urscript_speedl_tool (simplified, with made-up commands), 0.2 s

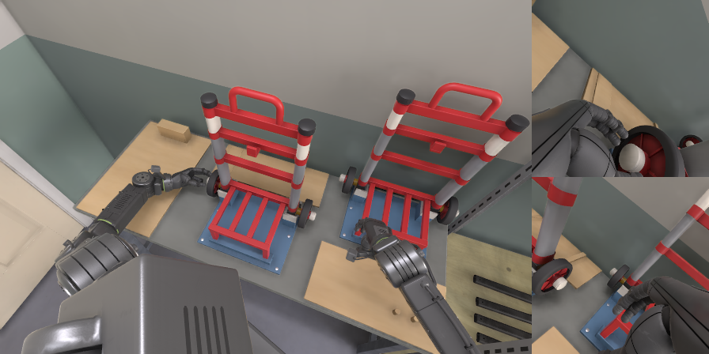R 241 692 279, -10 99 10, 23 -8 97, 41, tips 13 12 105, 20 66 106, 5 66 105, -8 33 56, -18 33 50. L -205 814 543, 95 2 -30, -27 -34 -90, 39, tips 13 -13 104, 20 -65 106, 6 -65 105, -8 -33 53, -18 -34 47. Base. Camera 890, 0 83 56, 100 0 0

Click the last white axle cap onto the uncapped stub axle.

right: speedl(in_tool([0.000, 0.000, 0.000, 0.00, 0.00, 0.00]), a=5)
right: rq_move(126)
right: set_thumb([0.000, 0.000, 0.000])
right: set_index([0.000, 0.000, 0.000])
right: set_middle([0.000, 0.000, 0.000])
right: set_ring([0.000, 0.000, 0.000])
right: set_little([0.000, 0.000, 0.000])
left: speedl(in_tool([0.001, -0.002, -0.019, 0.00, 0.00, 0.00]), a=5)
left: rq_move(115)
left: set_thumb([-0.003, 0.014, 0.000])
left: set_index([0.000, -0.018, 0.000])
left: set_middle([0.000, -0.021, 0.000])
left: set_ring([0.000, 0.000, 0.005])
left: set_little([-0.001, 0.000, 0.005])
set_base([0.000, 0.000, 0.00])
